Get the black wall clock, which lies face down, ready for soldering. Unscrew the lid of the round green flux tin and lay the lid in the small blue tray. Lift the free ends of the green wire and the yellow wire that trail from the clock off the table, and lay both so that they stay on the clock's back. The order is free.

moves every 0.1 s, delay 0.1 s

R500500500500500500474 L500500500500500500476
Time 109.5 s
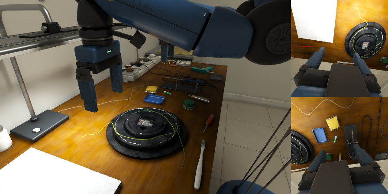C527 R527561473500600500541500591094e596509435 L476551345500600500541500591094e550511325

R504504493500512500500 L509502509504509501500
R509509483500530500500 L524505523511524502500
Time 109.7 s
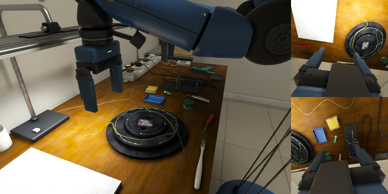C527 R527561472500600500543500590094e596509435 L476551346500600501543499590094e550511325

R513513476500541500500 L533507531515531504500
R514514474500544500500 L534506533516532506500
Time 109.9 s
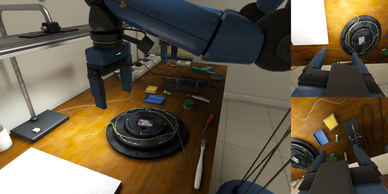C527 R529564468500600500566500575080e599511432 L482552352500599511561492579076e555513324

R514515474500545500500 L533506532517530508500
R513515474500545500500 L531506532519528509500
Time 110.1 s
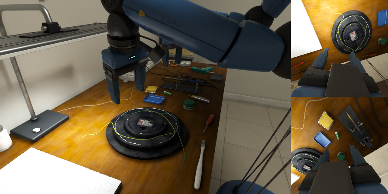C527 R532567462500600500587500549068e603514429 L490554359499597523579487560070e562517323

R513515474500544500500 L529506531520525510500
R513516474500544500500 L529505530520522511500
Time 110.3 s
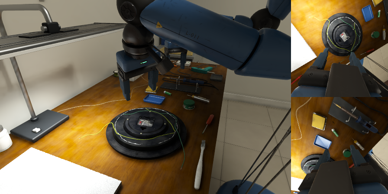C527 R535570456500600500599500517068e607516426 L497555366498593538590485541070e570519321

R513516474500545500500 L530504530521519512500
R514515474500545501500 L530503530521516513500
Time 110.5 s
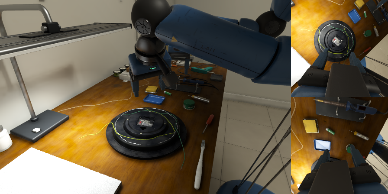C527 R537574450501600500599499483068e611518422 L504556372498586552596488523070e577521319

R514515474500545501500 L530504531522513513500
R514515474499545500500 L531503531523511512500
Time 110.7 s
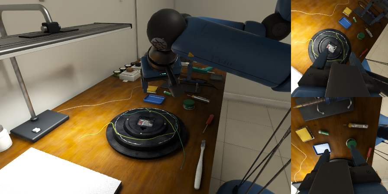C527 R540577444500600501587500451068e615520420 L510557379497576565599495510070e585523316

R513515476499544500500 L532503531523509511500
R511515478500544500500 L532503532524506510500
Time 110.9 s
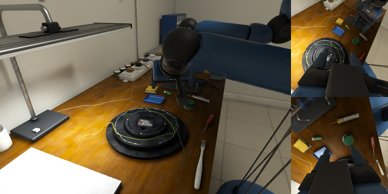C527 R543581439500600500566500425068e619521417 L518558386497563578600502502070e593523314

R509520481500543500500 L534504534524504508500
R508527485500541500500 L536503534523502506500
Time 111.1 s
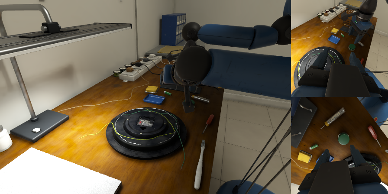C527 R545584434500600500537500407068e622521416 L525558393497547588600509499070e599523311

R506523490500529500500 L538504534523501503500
R503510496500512500500 L538505533522500501500
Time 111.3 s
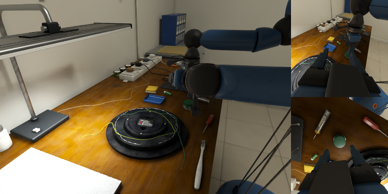C527 R547590431500600500510500400068e624522415 L533559400497531595599512499070e604522309

L533512529520499496500
L526521523519499490500
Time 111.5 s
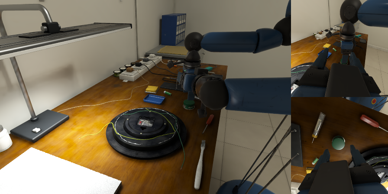C527 R547592430500600500504500400068e624522414 L542560407497515599599512502070e605522306

L516520514514499490500
L506510505506500495500
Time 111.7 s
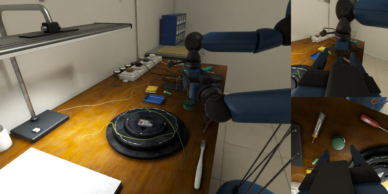C527 R547592430500600500504500400068e624522414 L547565411496503600600503504070e602522307

R500500500
hold
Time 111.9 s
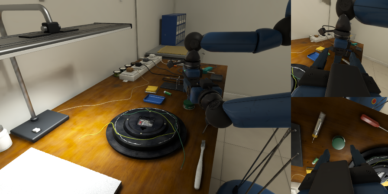C527 R547592430500600500504500400068e624522414 L547566411496500600600500504070e600523308

hold
hold
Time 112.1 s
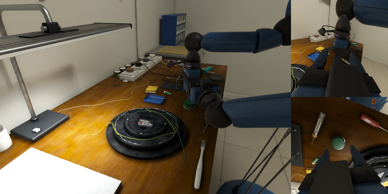C527 R547592430500600500505500400068e624522414 L548566411496500600600500504070e600523308

R502513501500501500500
R504525502
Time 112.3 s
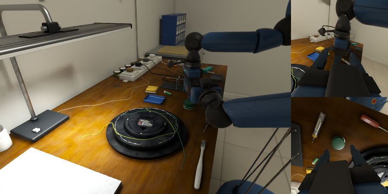C527 R547592430500600500504500400068e624522414 L548566411497500600600500503070e600523308

R505523502
R503516501
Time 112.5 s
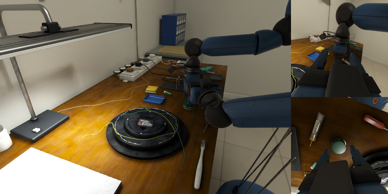C527 R548599431501600500504500400068e624522415 L548566411497500600600500503070e600523308

R502510500500501500500
R501505500 L500500500
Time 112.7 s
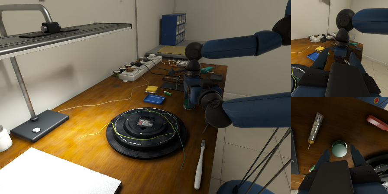C527 R549602431501600500503500400068e624522415 L548566412497500600600500503070e600523308

hold
hold
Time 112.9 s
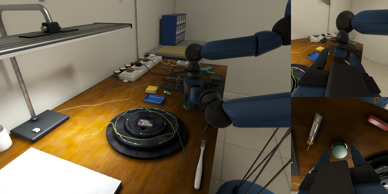C527 R549602431501600500503500400068e624522415 L548566412497500600600500503070e600523309

R500500500500500500460
R501500500500500500460
R500499500500500500460
R500499500
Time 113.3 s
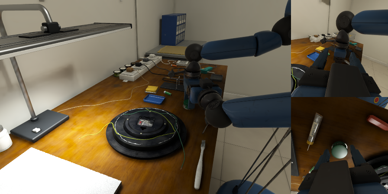C527 R549603431500600500503500400068e624522415 L547567412497500600600500503070e600523309

hold
hold
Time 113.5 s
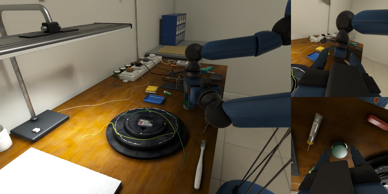C527 R549602431501600500503500400067e624522415 L547566412497500600600500503070e600523309

R500500500500500500460
R500500500500500500490
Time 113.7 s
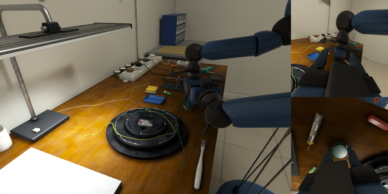C527 R549602431501600500503500400049e624522415 L547566412497500600600500503070e600523309

R500500500500500500490
R500500500500500500490
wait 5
R499481500
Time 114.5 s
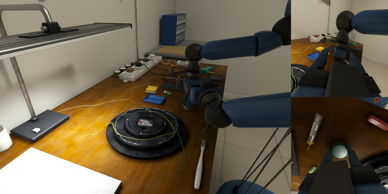C527 R549602431501600500503500400048e624522415 L547566412497500600600500503070e600523309

R498461499
R498453499500499500500
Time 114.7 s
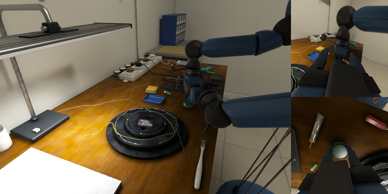C527 R548597431500600500503500400048e624522415 L547567412497500600600500503070e600523309

R499453499
R498454499
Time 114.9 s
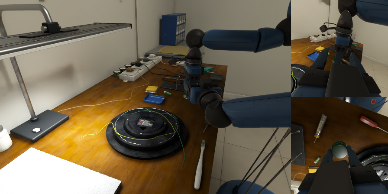C527 R548586431500600500503500400048e626522414 L547566412497500600600500503070e600523309

R498455499 L500500503
R497454499 L499500520
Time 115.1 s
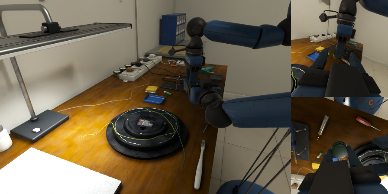C527 R548576431500600500504500400048e626522414 L548566412497500600600500503070e600523309

R497457499500499500500 L498499536
R499474499 L497499540
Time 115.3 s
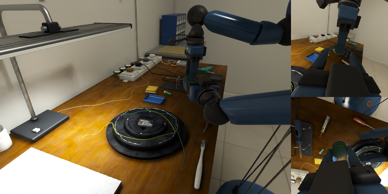C527 R547566430500600500504500400048e625522414 L547566417497500600600500503070e598523310

R500492500 L497500536
L498500528
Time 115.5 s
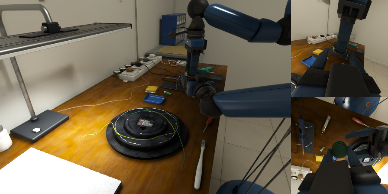C527 R547562430500600500504500400048e623522415 L547566426497500600600500503070e593523315

L499500519
L500500511
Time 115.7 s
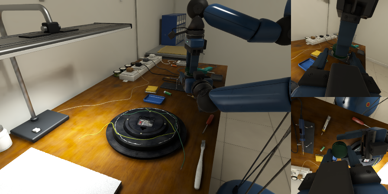C527 R547562430500600500504500400048e623522415 L547566432497500600600500503070e590523319

L500499505
L500500501
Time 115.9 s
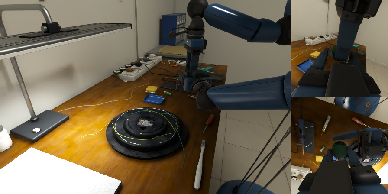C527 R547562430500600500504500400048e623522415 L547566434497500600600500503070e588522321

hold
hold
L500499500500500500460
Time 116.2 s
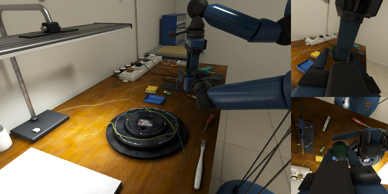C527 R547562430500600500504500400048e623522415 L547567434497500600600500503070e588522322

L500499500500500500460
L500500500500500500460
hold
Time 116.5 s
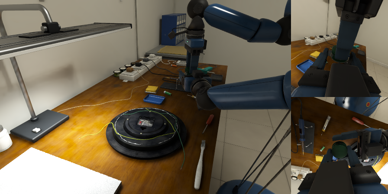C527 R547562430500600500504500400048e623522415 L547566434497500600600500503070e588522322

L500500500500500500460
L500500500500500500490
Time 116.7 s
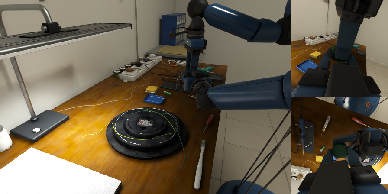C527 R547562430500600500504500400048e623522415 L547566434497500600600500503048e588522322

L500500500500500500490
L500499500500500500490
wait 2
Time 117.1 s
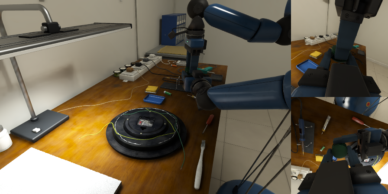C527 R547562430500600500504500400048e623522415 L547566434497500600600500503048e588522322

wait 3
R500500500500478500500
R500499500500455500500
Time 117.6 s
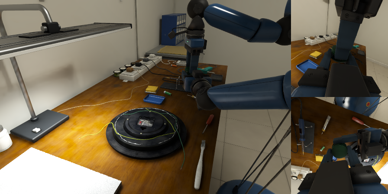C527 R547562430500600500504500400048e623522415 L547566434497500600600500503048e588522322

R501500500500445499500
R501500500500444499500
